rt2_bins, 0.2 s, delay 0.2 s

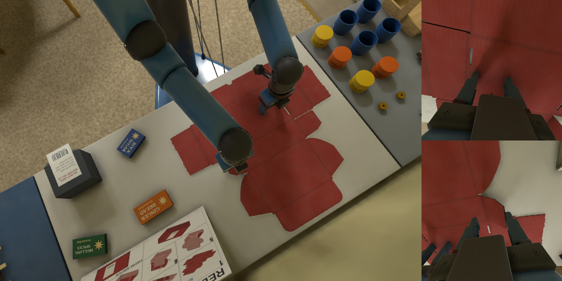R 576 -134 69, 1 5 -100, -5 -100 -5, 57. L 473 88 15, 0 0 -100, -3 -100 0, 56. Base. Camera 663 -247 804, -24 12 -96, 53 85 -3

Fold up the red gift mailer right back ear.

0 129 152 127 128 128 128 103 128 128 128 128 128 128 103 128 128 128
